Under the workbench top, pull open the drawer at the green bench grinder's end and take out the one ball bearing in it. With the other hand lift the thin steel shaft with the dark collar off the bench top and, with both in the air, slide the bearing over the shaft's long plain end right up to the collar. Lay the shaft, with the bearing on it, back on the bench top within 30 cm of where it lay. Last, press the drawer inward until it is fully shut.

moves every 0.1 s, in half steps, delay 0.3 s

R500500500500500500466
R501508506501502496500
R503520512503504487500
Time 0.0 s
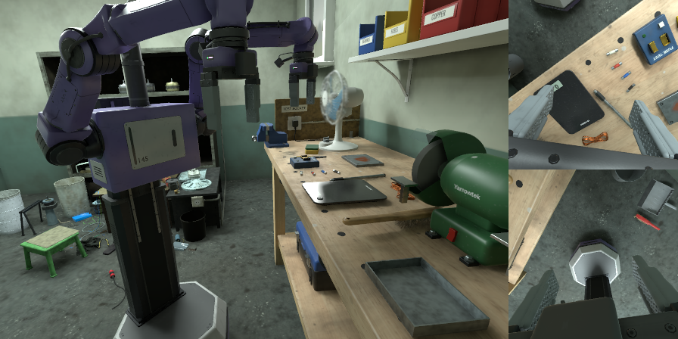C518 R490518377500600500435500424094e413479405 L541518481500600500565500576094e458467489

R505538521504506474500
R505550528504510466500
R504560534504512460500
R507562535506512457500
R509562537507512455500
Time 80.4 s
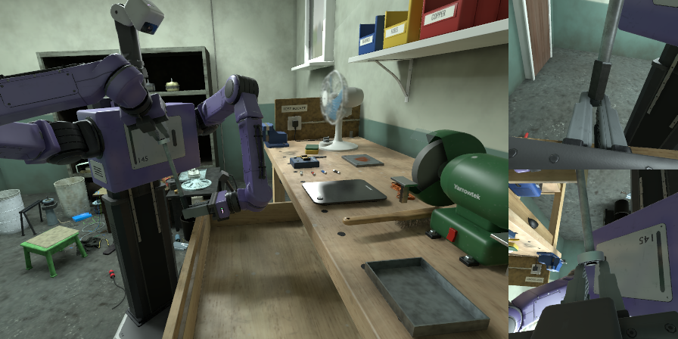C518 R436529430505565576403521489017e357511358 L445587425402518496496504600010e490503468

hold
hold
hold
R502524501
hold
hold
hold
hold
hold
hold
R501524504
hold
hold
R502524501
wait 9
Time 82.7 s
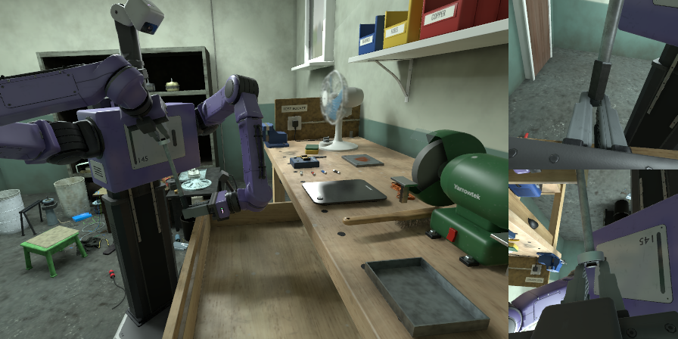C518 R436530430505565576403521489017e357511358 L445587425402518496496504600010e490503468

hold
hold
hold
hold
hold
R502524501
hold
hold
hold
L494480500
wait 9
R503524503
hold
hold
hold
hold
hold
hold
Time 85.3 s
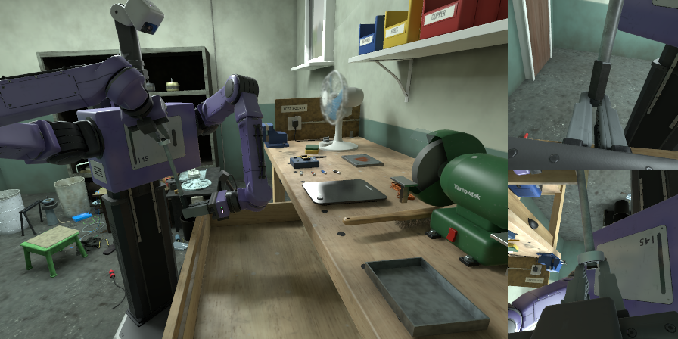C518 R436530430505565576403521489017e357511358 L445586425402518496496504600010e490503468

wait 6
R500524502
hold
hold
R503522503494500501500
R503522503
hold
hold
hold
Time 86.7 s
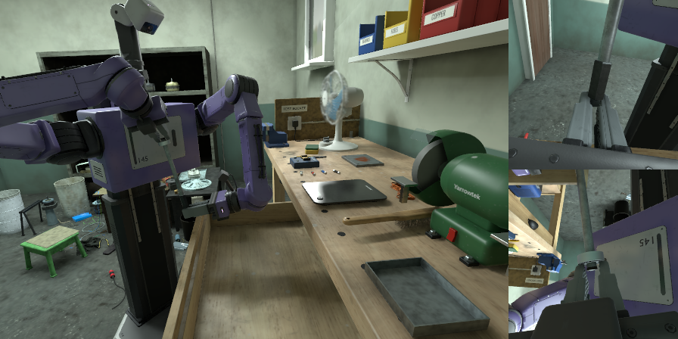C518 R436531430505565576403521489017e357511358 L445586425402518496496504600010e490503468

hold
hold
hold
hold
hold
hold
R502524501
hold
hold
R500522502
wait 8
R502522501
hold
hold
hold
hold
R501522504
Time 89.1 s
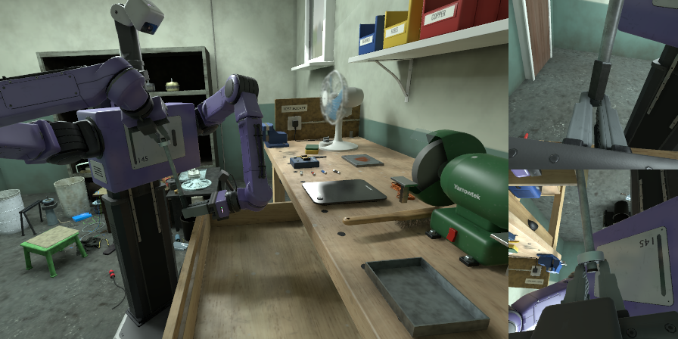C518 R437531430505565576403521488017e357511358 L445586425402518496496504600010e490503468

hold
hold
R502524501
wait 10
R503524503
hold
hold
hold
hold
R500524502
hold
hold
hold
R502524501
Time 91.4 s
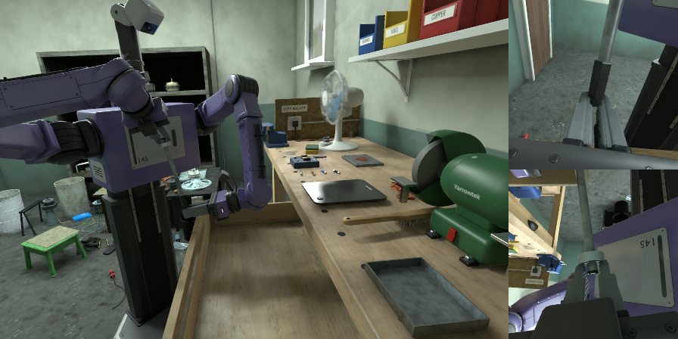C518 R437532430505565576403521488017e357511358 L445586425402518496496504600010e490503468

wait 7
R503524503
hold
hold
R500524502
hold
R500524502
R502524501
hold
hold
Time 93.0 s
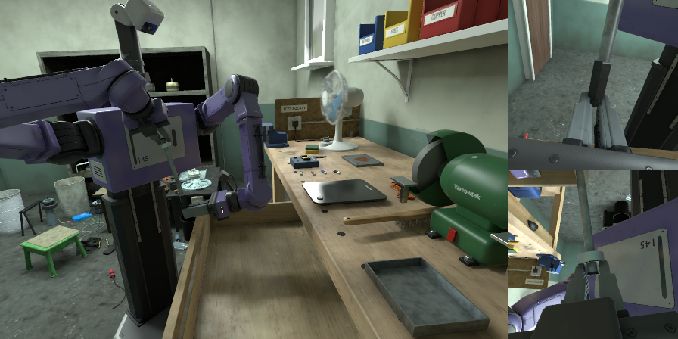C518 R437532430505565576403521489017e357512358 L445586425402518496496504600010e490503468

hold
hold
hold
R502526501
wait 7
R501526504
hold
hold
hold
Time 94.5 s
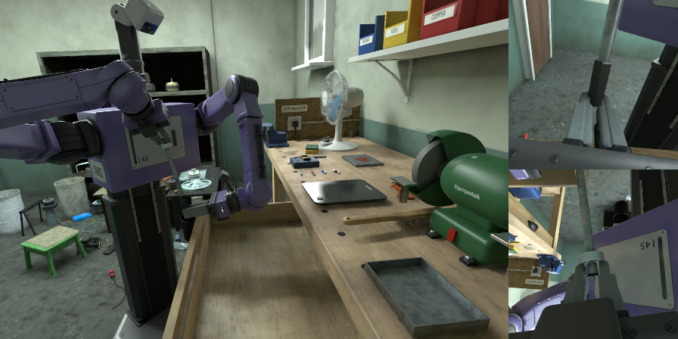C518 R437533430505565576403521489017e357512358 L445587425402518496496504600010e490503468

hold
hold
hold
R502524501
hold
R502526501
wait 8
R503526503
hold
hold
hold
hold
R500526502
hold
hold
hold
hold
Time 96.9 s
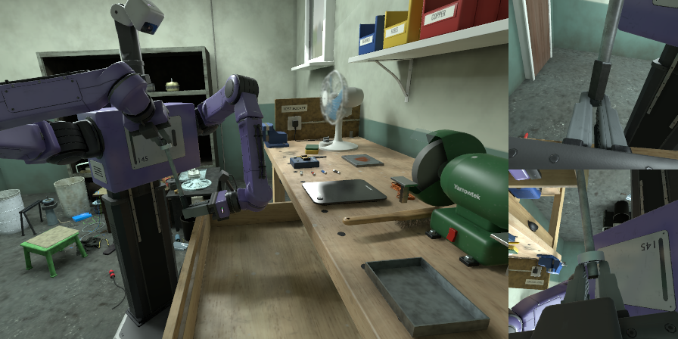C518 R437533430505565576403521489017e357512358 L445587425402518496496504600010e490503468

hold
hold
hold
hold
R502526501
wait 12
R503526503
hold
hold
hold
hold
hold
hold
hold
hold
R500526502
hold
